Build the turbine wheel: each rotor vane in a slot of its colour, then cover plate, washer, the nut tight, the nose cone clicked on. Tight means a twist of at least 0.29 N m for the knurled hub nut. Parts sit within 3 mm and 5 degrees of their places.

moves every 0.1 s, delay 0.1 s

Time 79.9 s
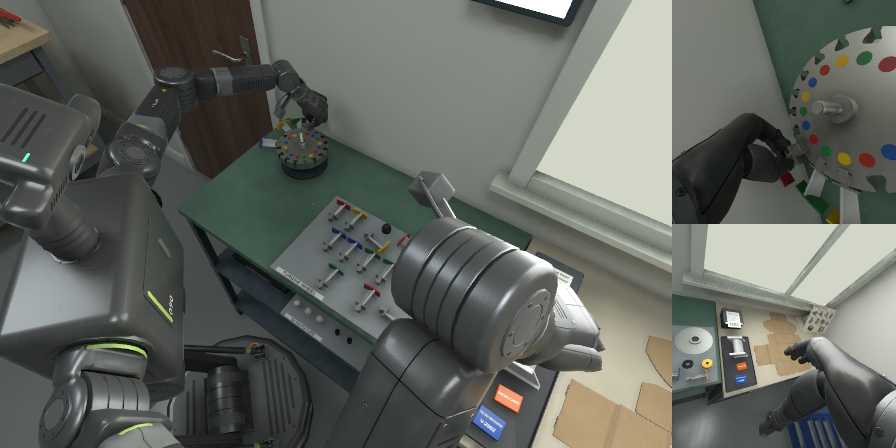C554 R544601283500600500597500522096t515488623i521606624m504606625r487607622l472604602e485605230 L477713512486588546406474522000t515461625i524447626m506445625r490457556l478458551e396647461

hold
L500498498
hold
hold
L499500498
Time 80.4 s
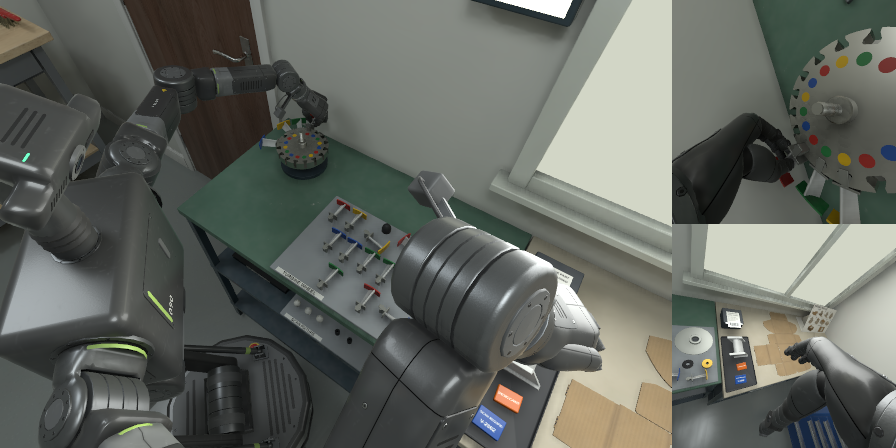C554 R544601283500600500597500522096t515488623i521606624m504606625r487607622l472604602e485605230 L478713512486588546406474522000t515461625i524447626m506445625r490457556l478458551e396647461

L499503497501500499500
L499505497502500499500
L499507498503499499500
L499506498502499499500
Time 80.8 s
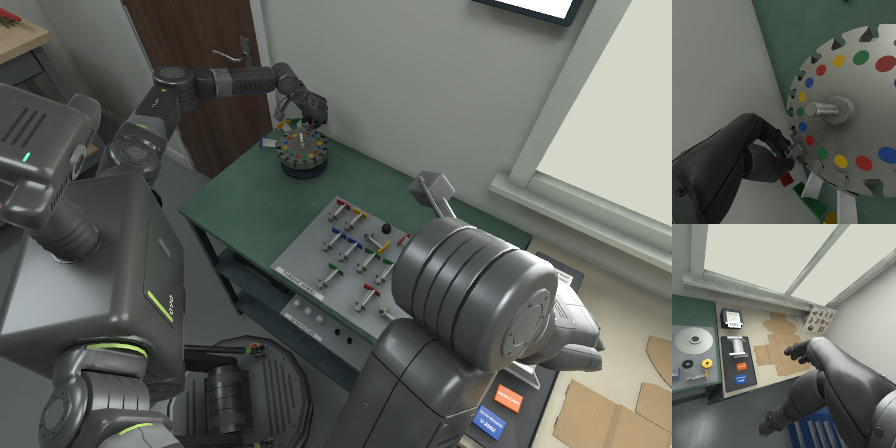C554 R544601283500600500597500522096t515488623i521606624m504606625r487607622l472604602e485605230 L477715512487587547406475521000t515461625i524447626m506445625r490457556l478458551e396647461

L500504498501500499500t502486495i499507497m500505497
L500502498t501495498i500502499m500502499
L500500498501501500500t500501500i500499500m500499500
L499499498t500501500m500499500
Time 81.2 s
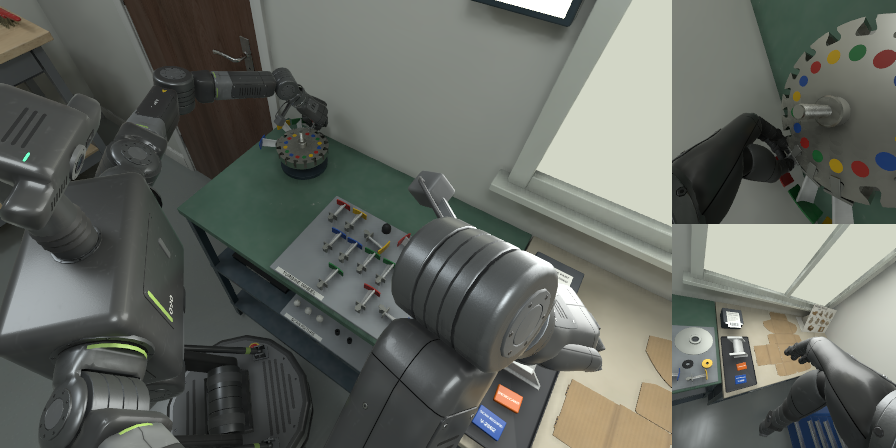C554 R544601283500600500597500522096t515488623i521606624m504606625r487607622l472604602e485605230 L477717511488587549405475520001t514462625i524447626m506444625r490457556l478458551e395647461

L499499499500499500500t500501500i500498500m500498500
Lt500502500i500497500m500498500
Lt501506500i499493500m500495500r500501501l500501501
Lm500494500r500501502l500502504
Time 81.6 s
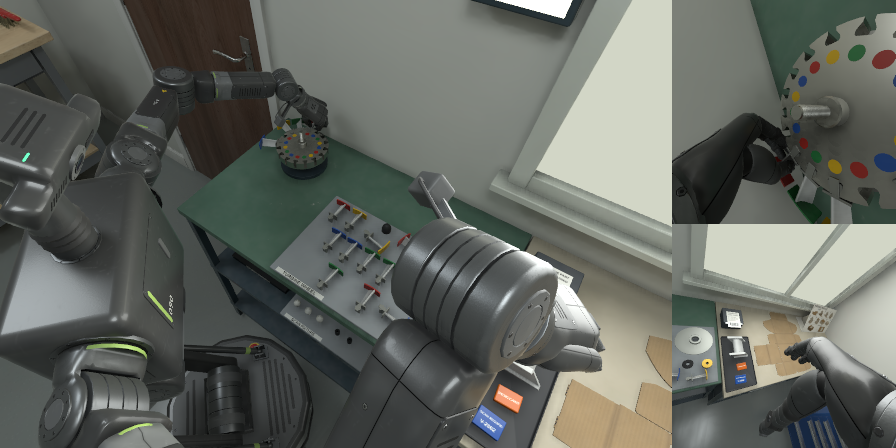C554 R544601283500600500597500522096t515488623i521606624m504606625r487607622l472604602e485605230 L477717511487586549405475520005t514464625i524444626m506442625r490457556l478458551e395647461

Lt501503499m500497500r500502506l500501503
L500497499r500501504l501501505
L500492499l501501504
L499485499r500500502l501501504
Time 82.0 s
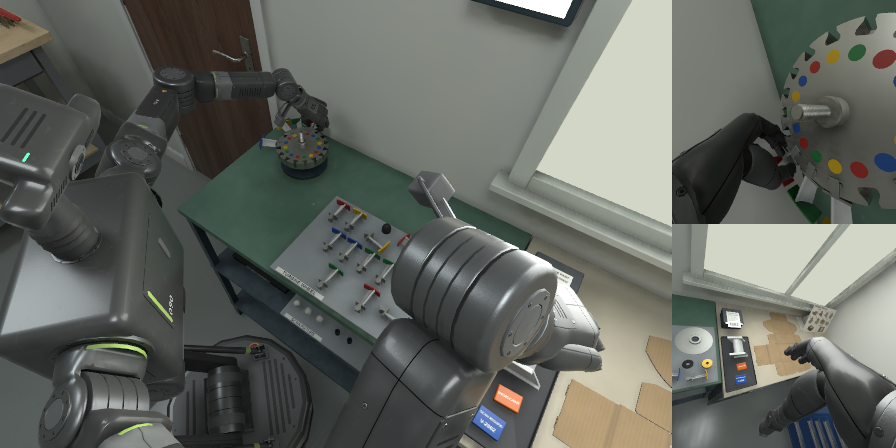C554 R544601283500600500597500522096t515488623i521606624m504606625r487607622l472604602e485605230 L477717511487586549405475520015t515468624i523438626m506438625r490459561l478460555e395647461

L499474499l500500502
L500466498r500500502l500500502
L501462494500501500500r500500502
L502462488r500500502
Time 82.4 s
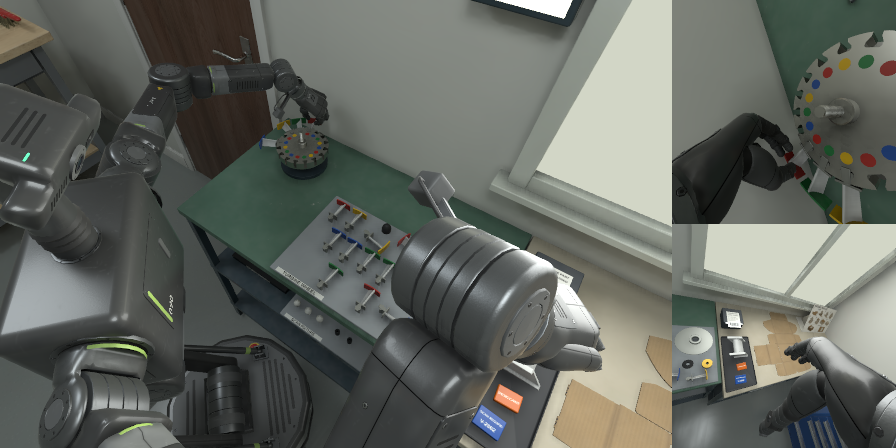C554 R544601283500600500597500522096t515488623i521606624m504606625r487607622l472604602e485605230 L477708511487586549405475520015t515468624i523438626m506438625r490459563l478461559e393644461

L505469474499502500500r500500502
L509479459498504501500
L512489447497506501500
L513495440497506501500
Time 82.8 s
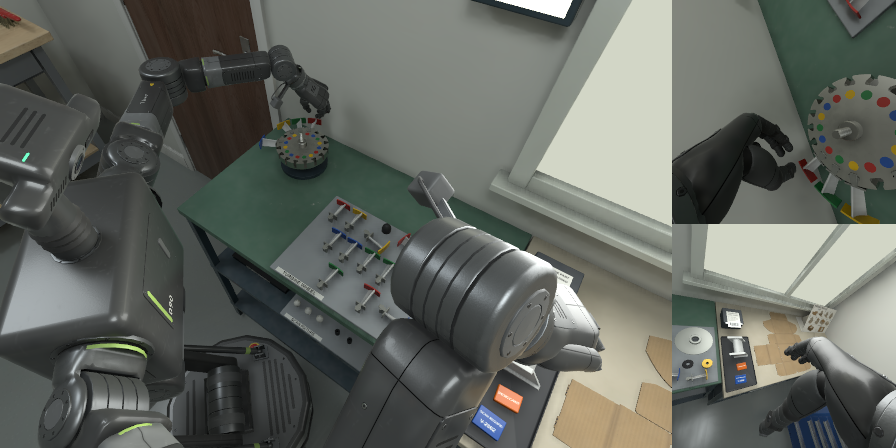C554 R544601283500600500597500522096t515488623i521606624m504606625r487607622l472604602e485605230 L480696501489587548406475524015t515468624i523438626m506438625r490459565l479461560e391641461

L514498436497506501500
L515499435497506501500
L515499435497507502500
L515499435497507502500e520507500
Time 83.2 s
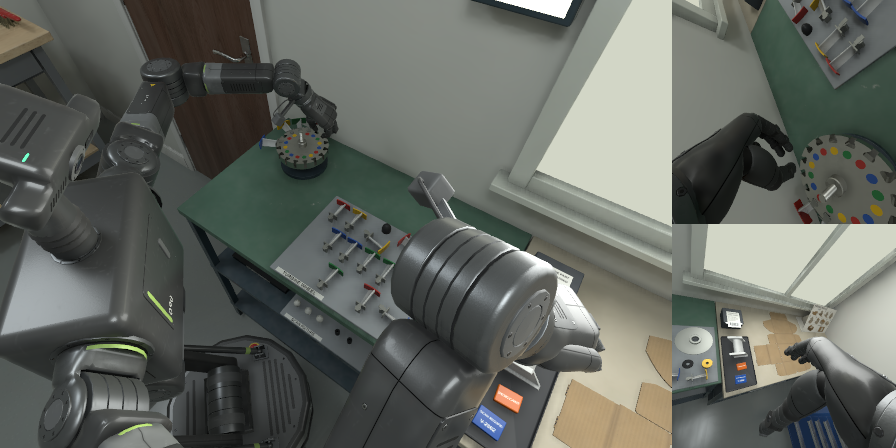C554 R544601283500600500597500522096t515488623i521606624m504606625r487607622l472604602e485605230 L486695475492589545409475533015t515468624i523438626m506438625r490459566l479461560e392642461

L514498436497506502500
L514498436497506501500
L514500436497507501500
L515501436497507502500
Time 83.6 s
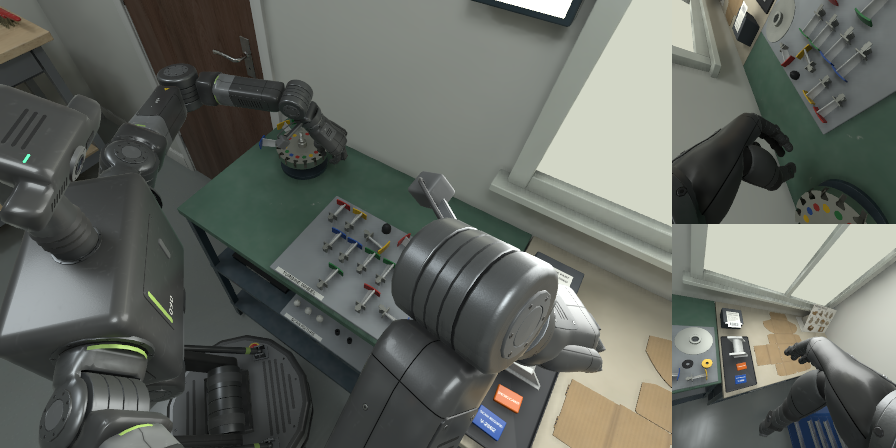C554 R544601283500600500597500522096t515488623i521606624m504606625r487607622l472604602e486605230 L493695448494590542413474543015t515468624i523438626m506438625r490459566l479461560e402646461

L515508436497507502500
L514518435497506502500
L514529436497506502500
L514536437497507502500e540525478
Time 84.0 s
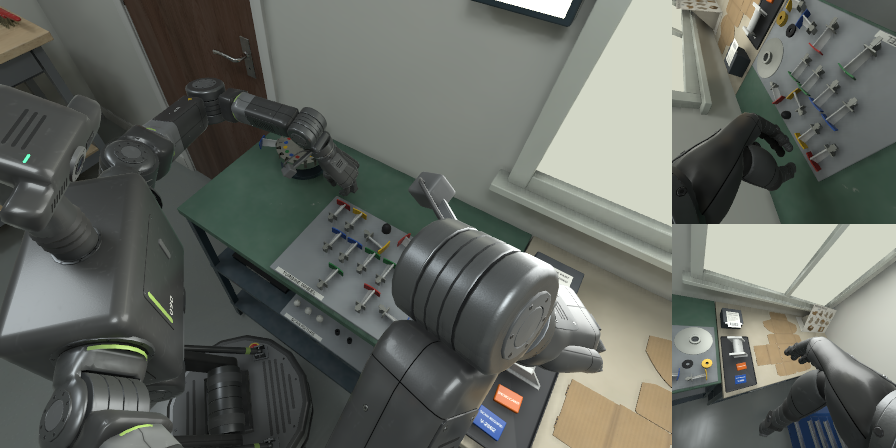C554 R544601283500600500597500522096t515488623i521606624m504606625r487607622l472604602e486605230 L500699421496592539418474552015t515468624i523438626m506438625r490459566l479461560e418654457

L512540444498506501500
L509539454498505501500
L506532469
L503522484
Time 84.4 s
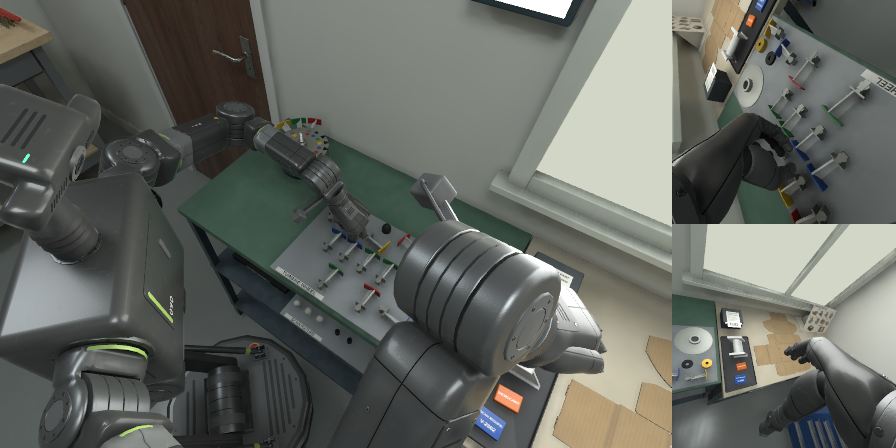C554 R545602283500600500597500522096t515488623i521606624m504606625r487607622l472604602e485605230 L506715397496593537424474559015t515468624i523438626m506438625r490459566l479461560e433665447

L500511494499501499500
hold
hold
hold
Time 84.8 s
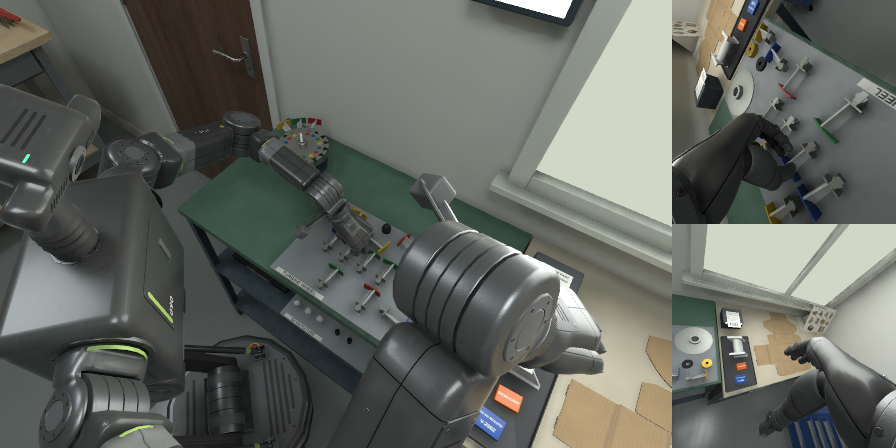C554 R544602283500600500597500522096t515488623i521606624m504606625r487607622l472604602e485605230 L507722392497593536425474561015t515468624i523438626m506438625r490459566l479461560e435669445

hold
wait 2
L499500501
hold
hold
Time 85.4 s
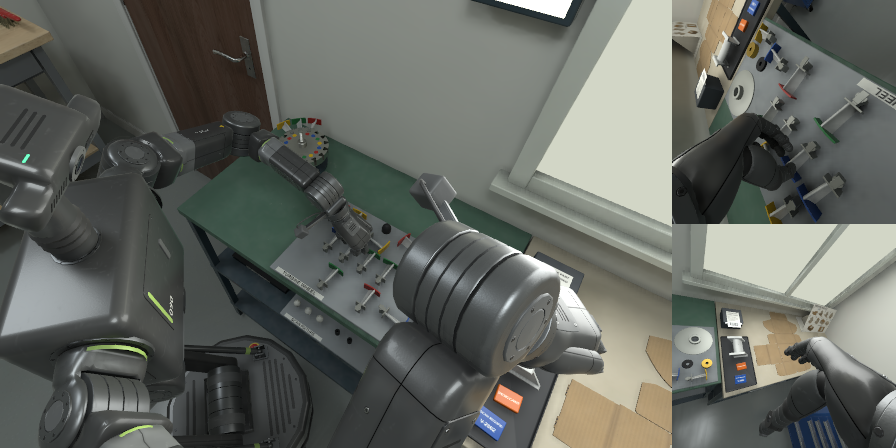C554 R545602283500600500597500522096t515488623i521606624m504606625r487607622l472604602e485605230 L507722393497593535425475561015t515468624i523438626m506438625r490459566l479461560e435669445

hold
L499504500
L499510500
L499514500
L499515500
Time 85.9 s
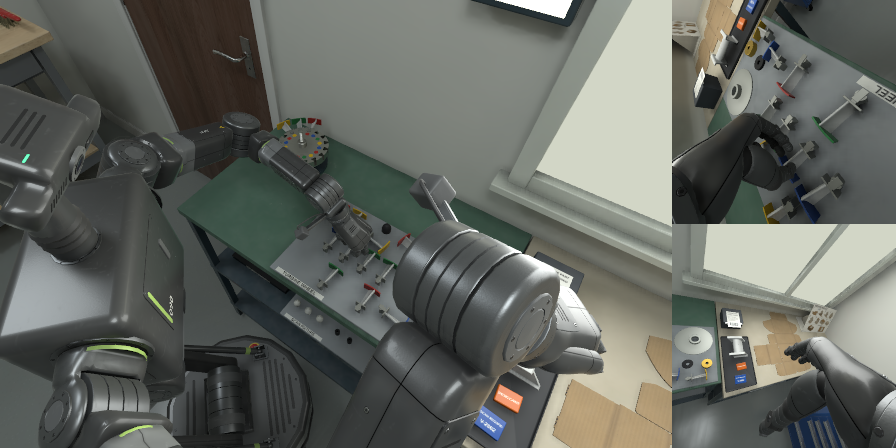C554 R545602283500600500597500522096t515488623i521606624m504606625r487607622l472604602e485605230 L507724393497593536425475561015t515468624i523438626m506438625r490459566l479461560e434670445

L499512501
L499508500t500498500i501504499m500502500
Lt500496500i501506499m500504500
Lm500505500
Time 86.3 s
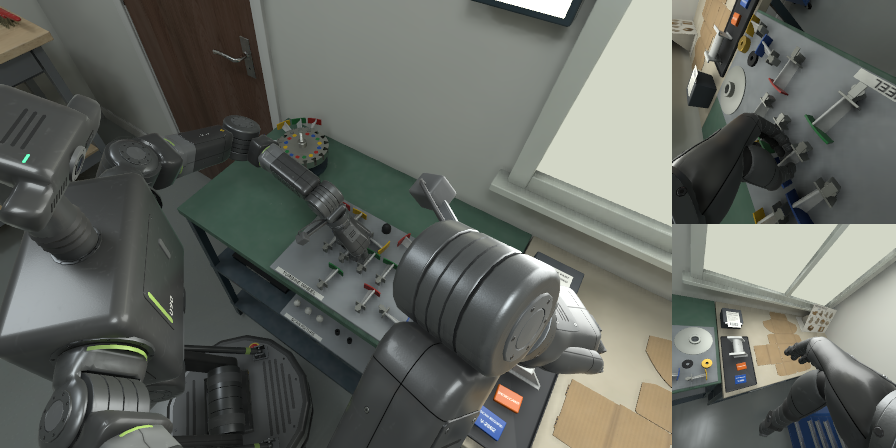C554 R545602283500600500597500522096t515488623i521606624m504606625r487607622l472604602e485605230 L507729393497593535425475561014t515468624i523439626m506438625r490459566l479461560e434672444

Lt500497500i500504500m500505500
Lt500497500i500504500m500505500
Lt500497500i500504500m500505500
Lt499500500i499500500m500505500
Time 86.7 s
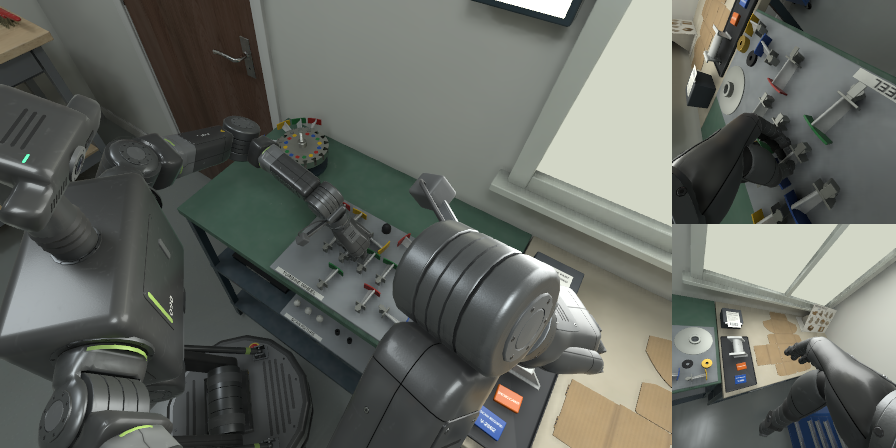C554 R545602283500600500597500522096t515488623i521606624m504606625r487607622l472604602e485605230 L507730393497593535425475561004t515464624i524445625m506444625r490459566l479461560e434672444

Lt500495498i499502499m500502498l500500499
Lt501489496i498504498m500503497r500500497l501500497
Lt502483494i498507497m500505496
Lt501485495r500500497l501499497
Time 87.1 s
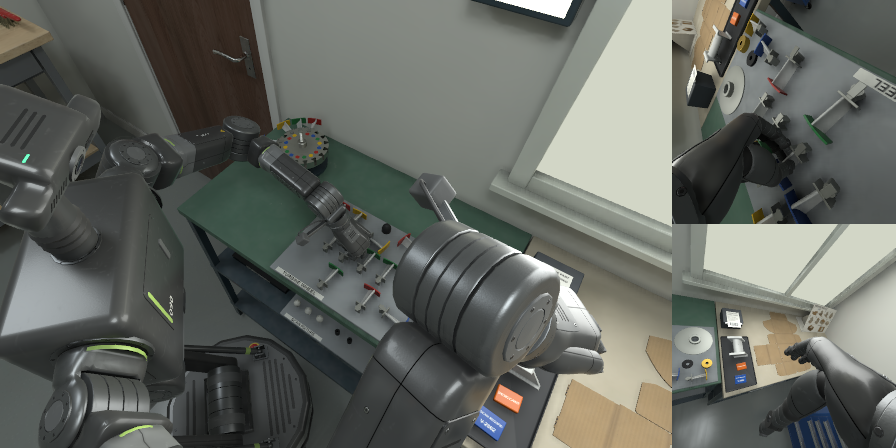C554 R545602283500600500597500522096t515488623i521606624m504606625r487607622l472604602e485605230 L507730393497593536425475561002t515463624i524446625m506446625r490459565l479461559e434672444

L499498500m499506497r500500497l501500497
L499492500t501487495l500500498
L499484501r500500497l500500498
L499472504r500500497l500500498
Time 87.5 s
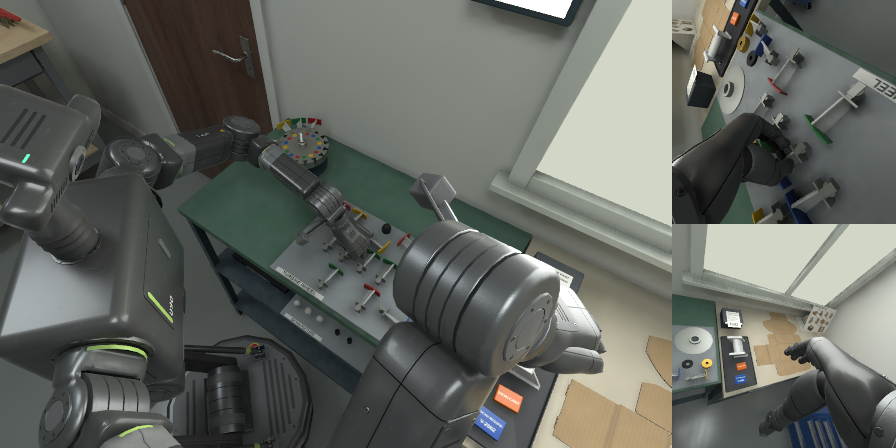C554 R545602283500600500597500522096t515488623i521606624m504606625r487607622l472604602e485605230 L507729393497593536425475561001t515462624i523446625m506446625r490459561l479461555e434672444

L498464509
L496460524r500499497l500499498
L493462539
L490469552
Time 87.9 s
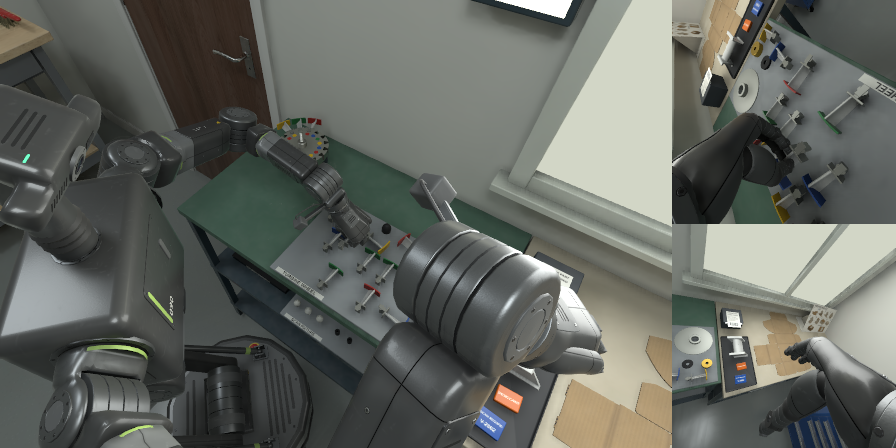C554 R545602283500600500597500522096t515488623i521606624m504606625r487607622l472604602e485605230 L506715398497593536425475561001t515462623i523446625m506446625r490459558l479460553e432665448

L489478560r499499499l500499499e465475522
L489488565e463477519
L488496565
L488499565500501500500
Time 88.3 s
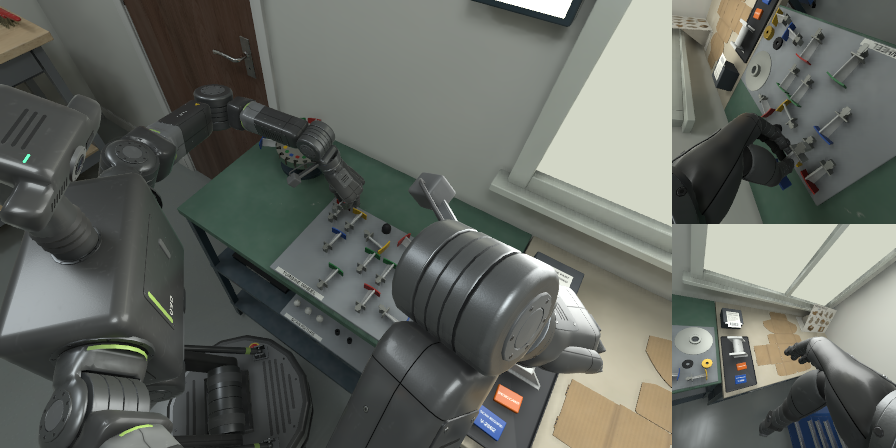C554 R544602283500600500597500522096t515488623i521606624m504606625r487607622l472604602e485605230 L502706422497593535425475561001t515462623i523446625m506446625r490458556l478459551e418655457

L489499565
L489498564
L489499564501500500500
L489498564
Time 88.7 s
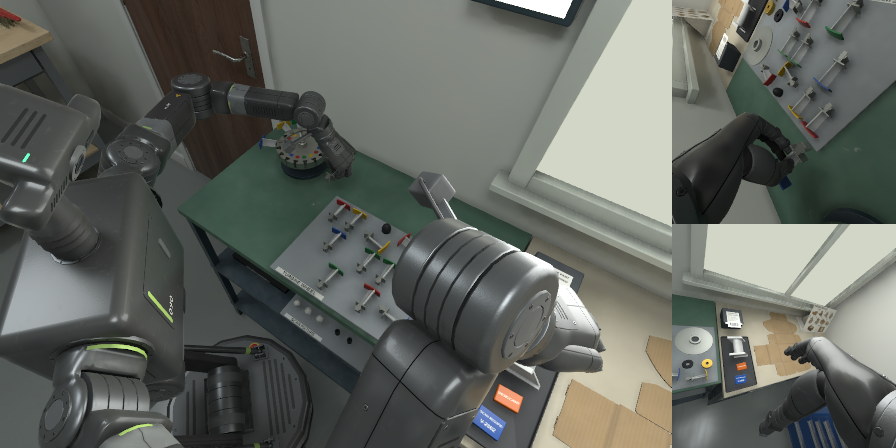C554 R544601283500600500597500522096t515488623i521606624m504606625r487607622l472604602e485605230 L497706450498594535425475562001t515462623i523446625m506446625r490458556l478459551e406650460

L488499564
L488498563501501500500
L489498563
L490498562
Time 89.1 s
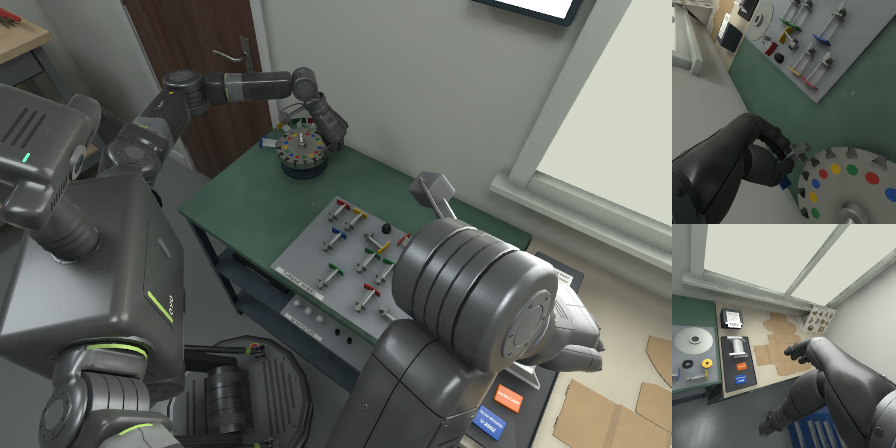C554 R544601283500600500597500522096t515488623i521606624m504606625r487607622l472604602e485605230 L492706477498593536426475562001t515462623i523446625m506446625r490458556l478459551e402649461

L490499558500501500500e520502497
L492501546
L494503533
L496507518
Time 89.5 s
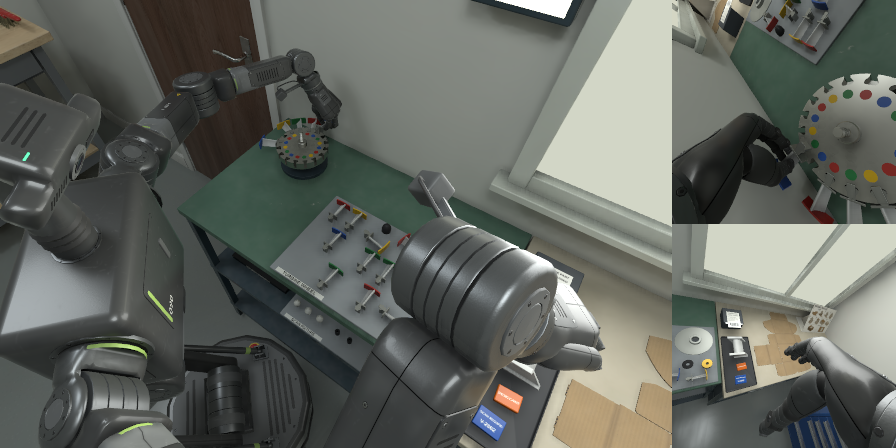C554 R544601283500600500597500522096t515488623i521606624m504606625r487607622l472604602e485605230 L488707502499594535426476563001t515462623i523446625m506446625r490458556l478459551e410650459

L497507507
L499505501
hold
hold
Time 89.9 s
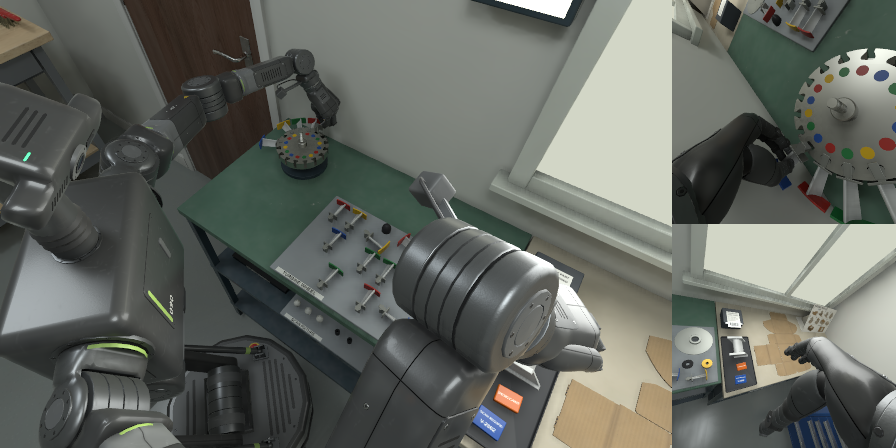C554 R544601283500600500597500522096t515488623i521606624m504606625r487607622l472604602e485605230 L487710507498594535426475563001t515462623i523446625m506446625r490458556l478459551e414652458

hold
hold
L499498498
L499497497
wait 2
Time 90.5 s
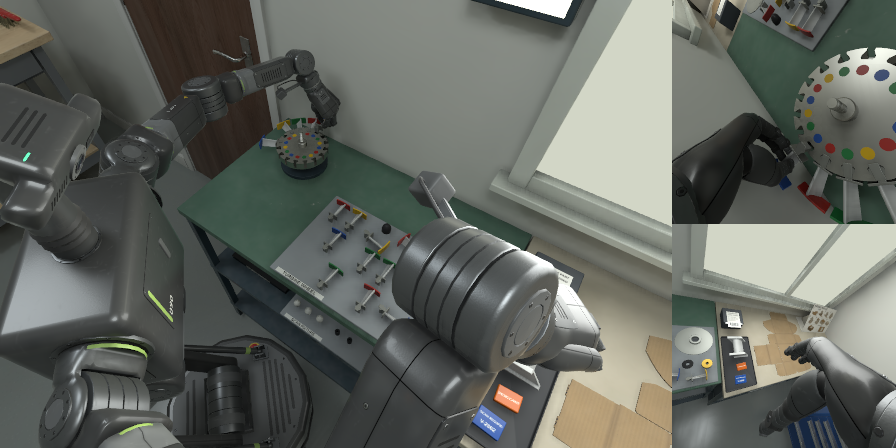C554 R544601283500600500597500522096t515488623i521606624m504606625r487607622l472604602e485605230 L487710507498593536426475563001t515462623i523446625m506446625r490458556l478459551e414652458

L500498499
hold
hold
L499499499500501501500
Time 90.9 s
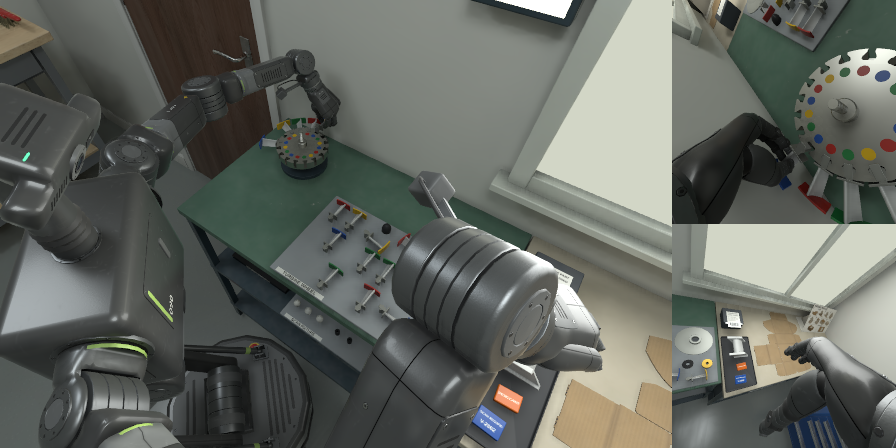C554 R544601283500600500597500522096t515488623i521606624m504606625r487607622l472604602e485605230 L487710507498593536426475563001t515462623i523446625m506446625r490458556l478459551e414652458

L499500499500501502500
L500501499
L500501499
L499501499501500500500
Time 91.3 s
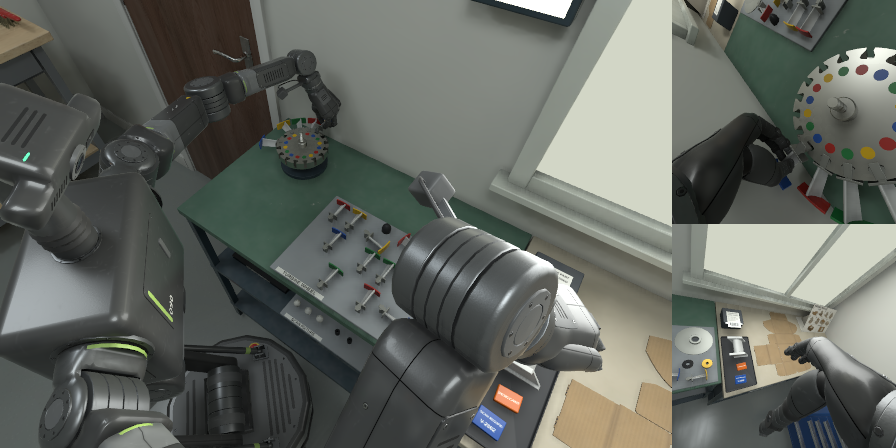C554 R544601283500600500597500522096t515488623i521606624m504606625r487607622l472604602e485605230 L487711507497593535427473563001t515462623i523446625m506446625r490458556l478459551e416652458

L499500498
L499500498
hold
L499500498
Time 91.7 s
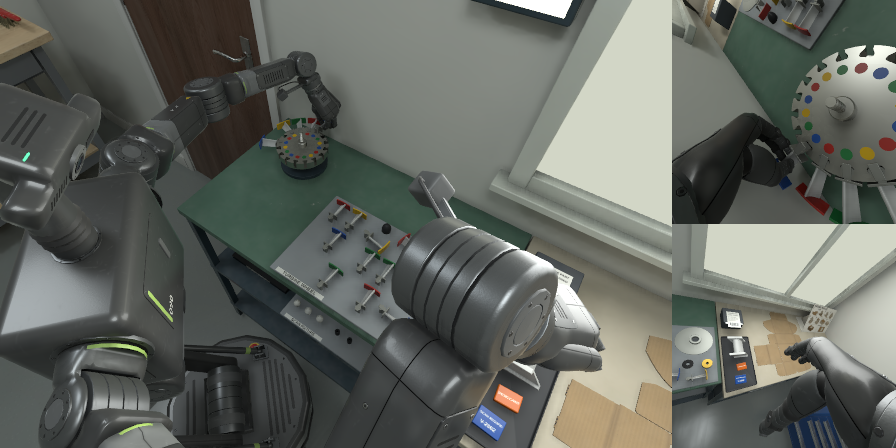C554 R544601283500600500597500522096t515488623i521606624m504606625r487607622l472604602e485605230 L487712507497593536427473563001t515462623i523446625m506446625r490458556l478459551e415652458

L499500498
hold
hold
hold
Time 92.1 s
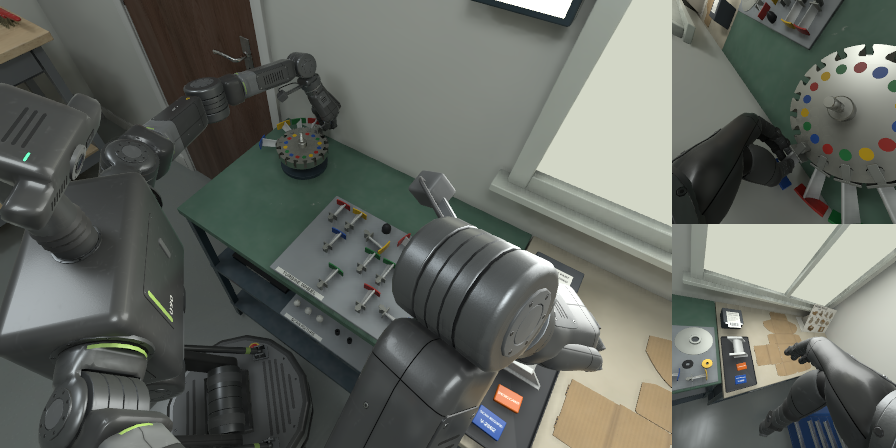C554 R544601283500600500597500522096t515488623i521606624m504606625r487607622l472604602e485605230 L487713507497593536427473563001t515462623i523446625m506446625r490458556l478459551e415652458

L499500499
L499503499
L499506498
L499507498
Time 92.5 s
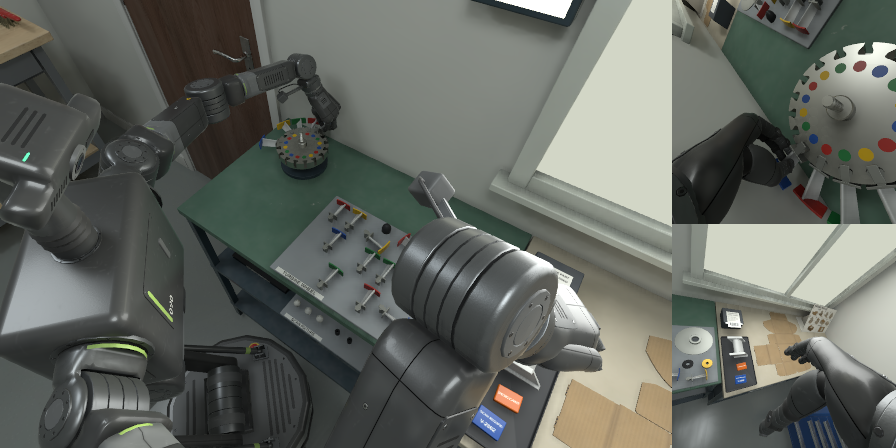C554 R544601283500600500597500522096t515488623i521606624m504606625r487607622l472604602e485605230 L487714507497593536427473563001t515462623i523446625m506446625r490458556l478459551e415653458

L499506498
L499504499t500491497i499506498m500504498r500499500
Lt500497499i500502499m500501499
Lt500501500i500499500m500499500r500501500
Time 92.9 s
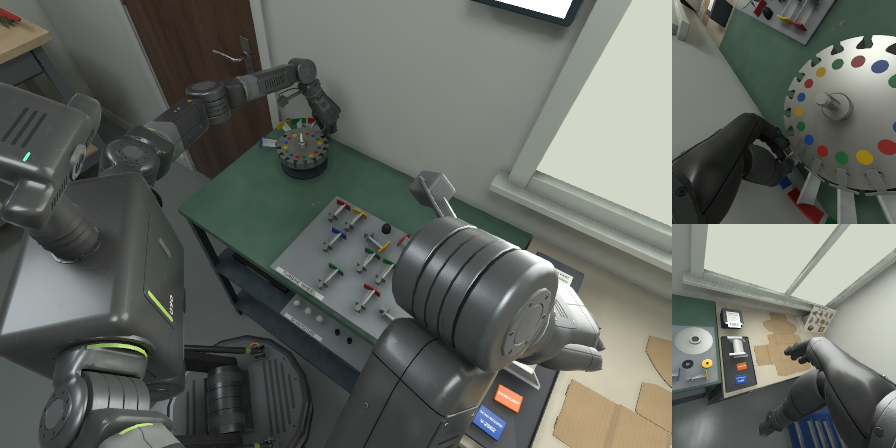C554 R544601283500600500597500522096t515488623i521606624m504606625r487607622l472604602e485605230 L487717507497593536427473563001t515462624i523446625m506446625r490458556l478459551e416654457

Lt500501500i500498500m500499500r500501500
Lt500501500i500498500m500498500
Lt500502500i500498500m500497500
Lt500503500i500497500m500497500
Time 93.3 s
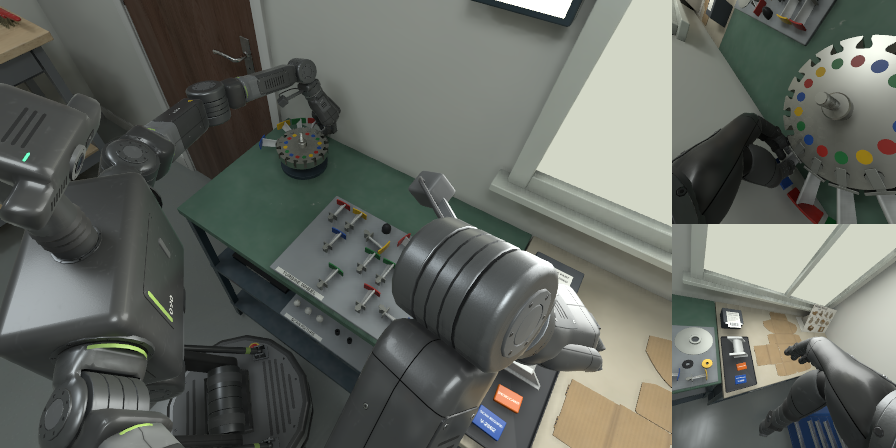C554 R544601283500600500597500522096t515488623i521606624m504606625r487607622l472604602e485605230 L487717507497593536427473563005t515464624i523444625m506444625r490458556l478459551e416654457

Li500497500m500497500
Li500497500m500497500r500502503l501502502
L499497498i500497500m500497500r500501506l501502505
L499492499t500501500
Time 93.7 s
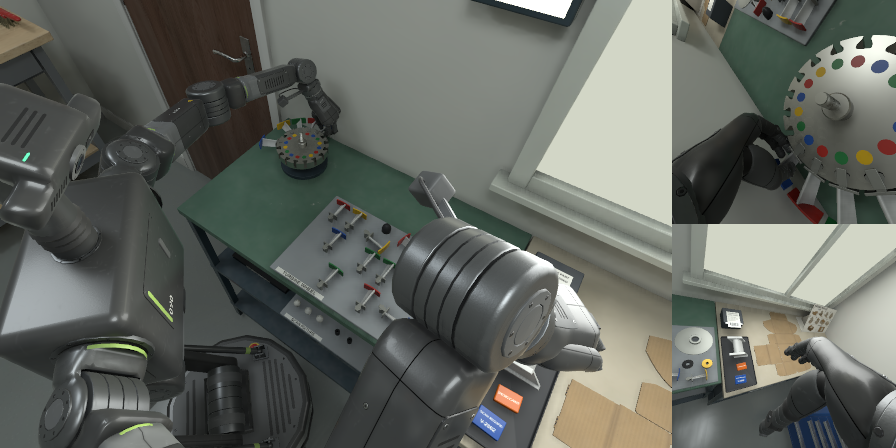C554 R544601283500600500597500522096t515488623i521606624m504606625r487607622l472604602e485605230 L487717507497593536427473563012t515467624i523440625m506440625r490460558l479460552e416654457

L499484499r500500503
L499472498t500501501r500500502l500500502
L499464495r500500502
L499461486r500500502l500500502
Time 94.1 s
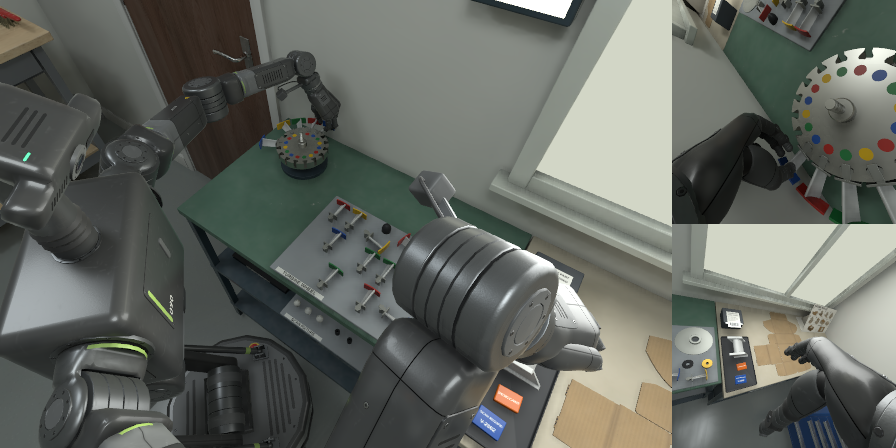C554 R544601283500600500597500522096t515488623i521606624m504606625r487607622l472604602e485605230 L487709506497593536427473563014t515468624i523438625m506438625r490460563l479461557e414652458

L500463475r500500502
L501472459500500499500r500500502l500500502e473486506
L501481446
L501490437
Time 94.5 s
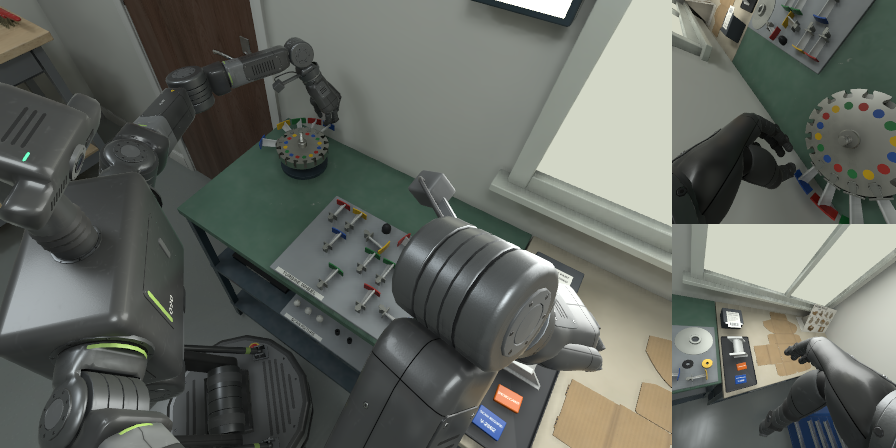C554 R544601283500600500597500522096t515488623i521606624m504606625r487607622l472604602e485605230 L487696494497593537427473563014t515468625i523438625m506438625r490460565l478461559e406647461

L501496434500500500500
L502499433
L502499433500501500500
L502499434
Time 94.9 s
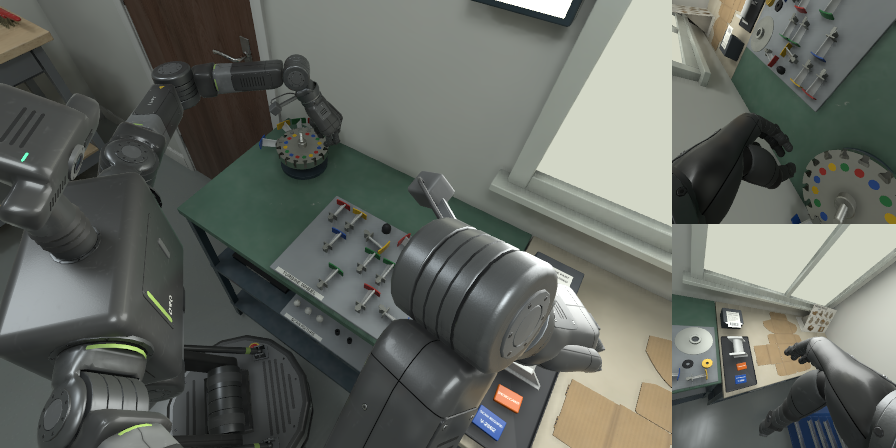C554 R544601283500600500597500522096t515488623i521606624m504606625r487607622l472604602e485605230 L488695466498593537427473563014t515468625i523438625m506438625r490460566l478461559e398644461

L502499432499501499500
L502499433
L502499433e520507498
L502499434
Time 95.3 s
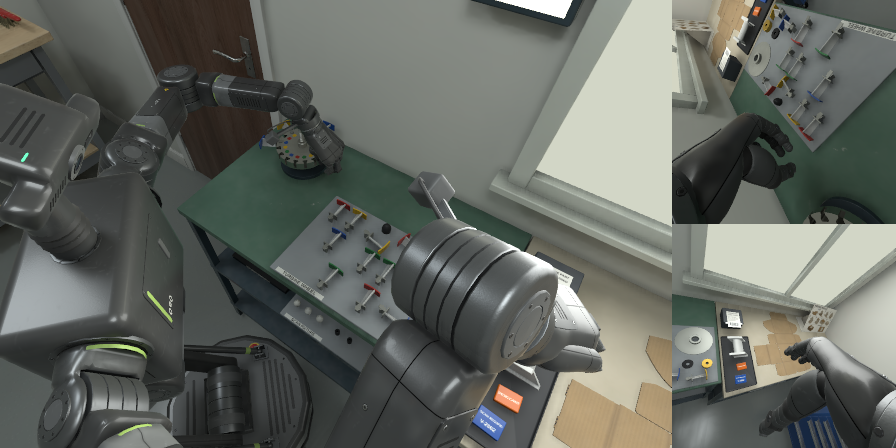C554 R544601283500600500597500522096t515488623i521606624m504606625r487607622l472604602e485605230 L490695438499593537428474564014t515468625i523438625m506438625r490460566l478461559e401646461

L502499434500501500500
L502500433
L502502434
L502510434
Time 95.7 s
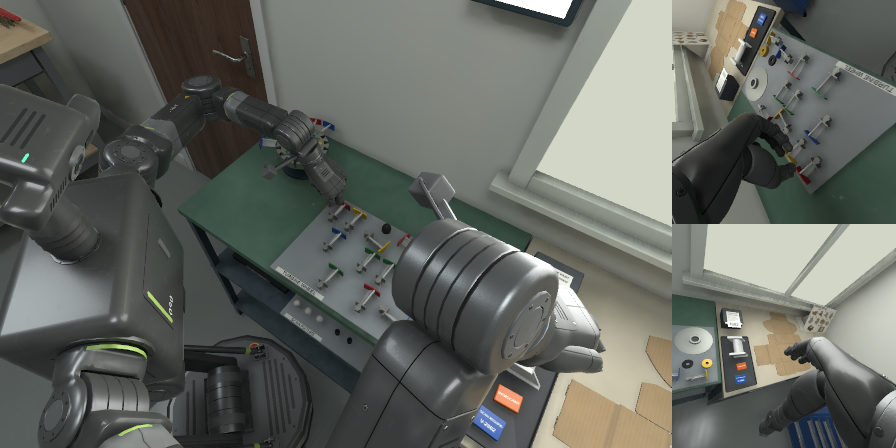C554 R544601283500600500597500522096t515488623i521606624m504606625r487607622l472604602e485605230 L491695410499593537428473564014t515468625i523438625m506438625r490460566l478461559e414651458

L501520435e546522477
L501530437500501499500
L501537442
L500540456
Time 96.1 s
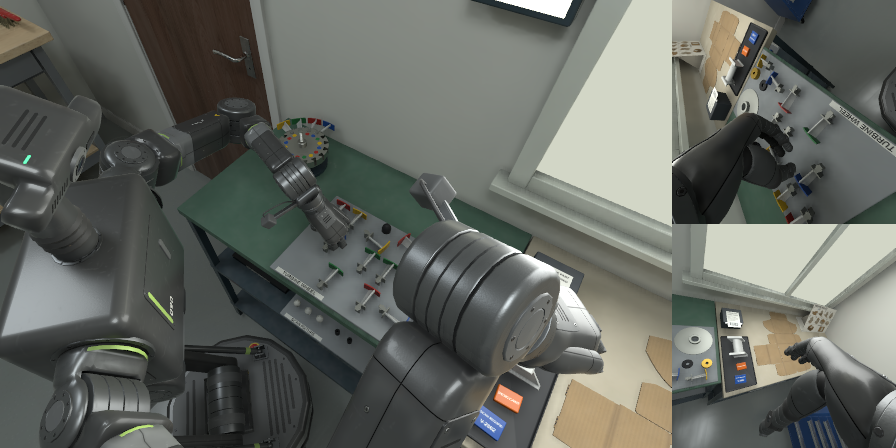C554 R545602283500600500597500522096t515488623i521606624m504606625r487607622l472604602e486605230 L493705383500593538429474565014t515468625i523438625m506438625r490460566l478461559e434661449

L499538470
L499530485
L499520495
L499510500
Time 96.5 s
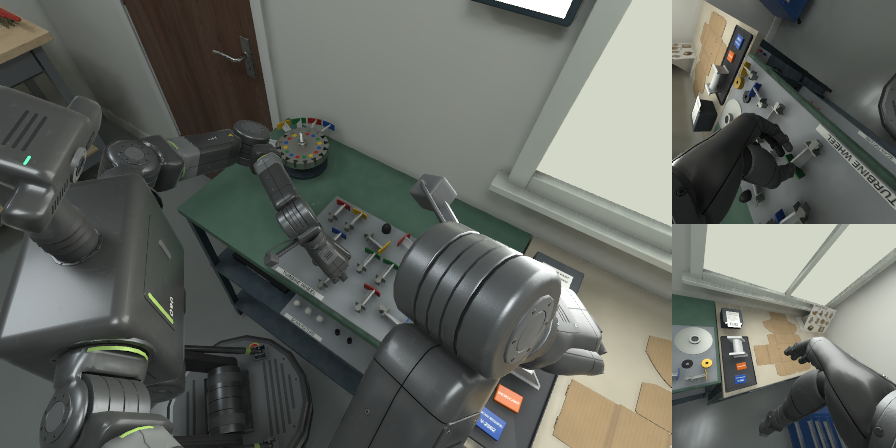C554 R545602282500600500597500522096t515488623i521606624m504606625r487607622l472604602e485605230 L493720372500593538429473565014t515468625i523438625m506438625r490460566l478461559e441672439

hold
hold
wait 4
L498500501
hold
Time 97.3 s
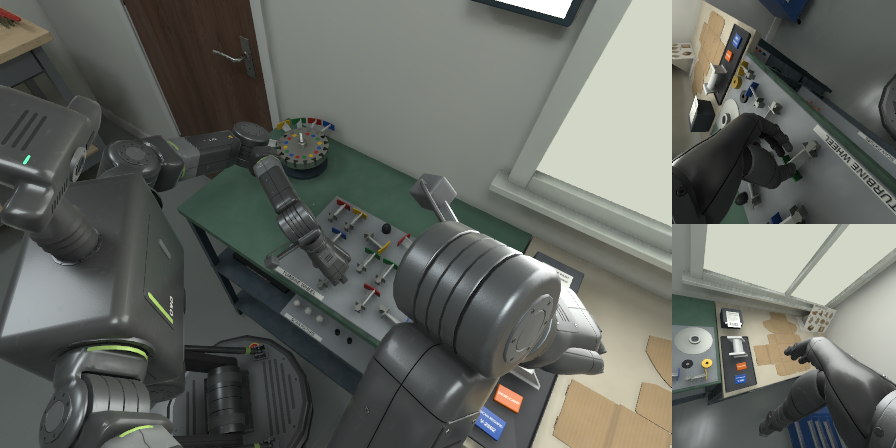C554 R545602283500600500597500522096t515488623i521606624m504606625r487607622l472604602e486605230 L493721372500593537429474565014t515468625i523438625m506438625r490460566l478461559e440673439

hold
hold
L499504500
L499510500
L499514500
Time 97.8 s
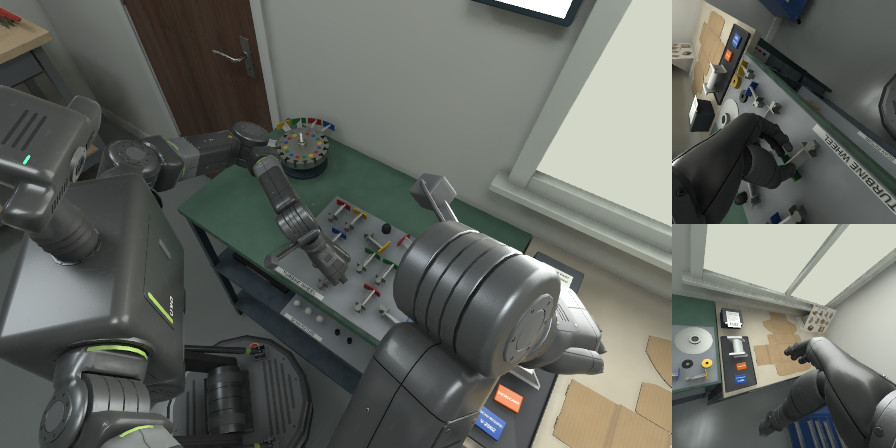C554 R545602283500600500597500522096t515488623i521606624m504606625r487607622l472604602e486605230 L493722372500593537429474565014t515468625i523438625m506438625r490460566l478461559e440674439

L499515501
L499512500
L499508500t500496500i501501501m500502501
Lt500494500i501503501m500504501
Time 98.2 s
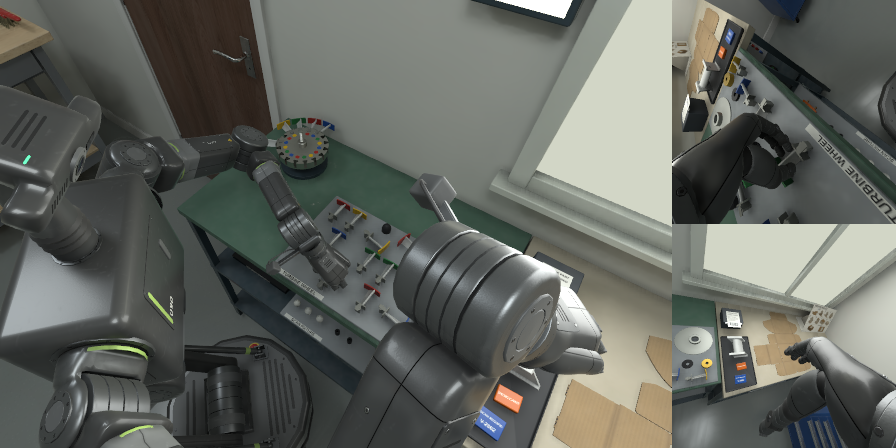C554 R545602283500600500597500522096t515488623i521606624m504606625r487607622l472604602e486605230 L493729372500593537429474565014t515468625i523438625m506438625r490460566l478461559e438676438

Lt500494500i500505500m500505500
L498500501t500494500i500506500m500506500
Lt500499500i500506500m500506500
Li500506500m500501500
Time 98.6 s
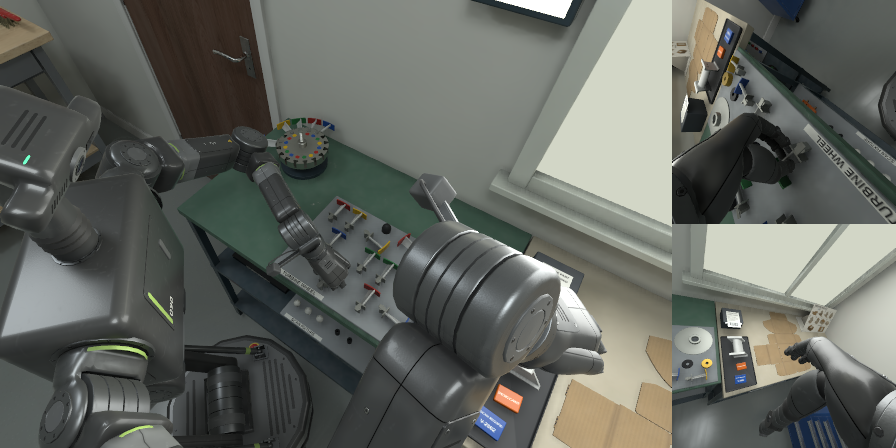C554 R545602283500600500597500522096t515488623i521606624m504606625r487607622l472604602e486605230 L493730372500593537429474565004t515462625i524443626m506443626r490460566l478461559e438677438

Lt501493498i499502499m500502498
Lt502485496i499503498m500504498r500500498l501500498
Lt502480493i498505497m500507497r500500497
Lt502481493i498508497m499508496l501499497
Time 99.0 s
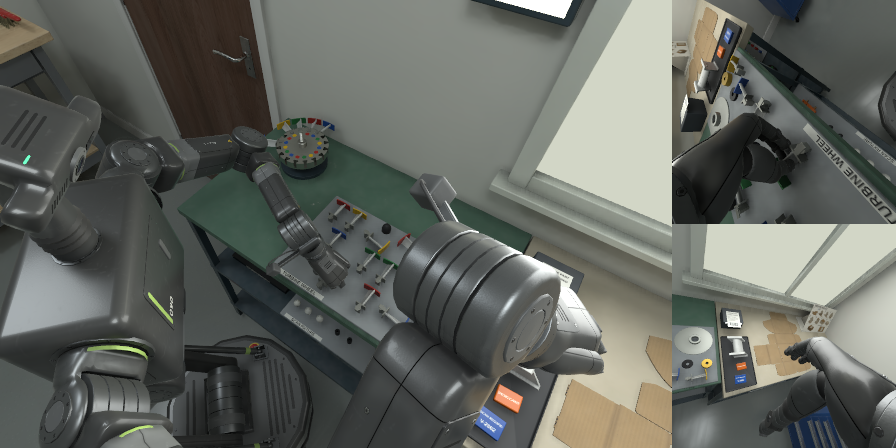C554 R545602283500600500597500522096t515488623i521606624m504606625r487607622l472604602e486605230 L493730372500593537429474565002t515462625i524445626m506444625r490460565l478461559e438677438

Lr500500497
L500498500t502483494r500500497l501500498
L500492500l500500498
L499483501r500500497l500500498
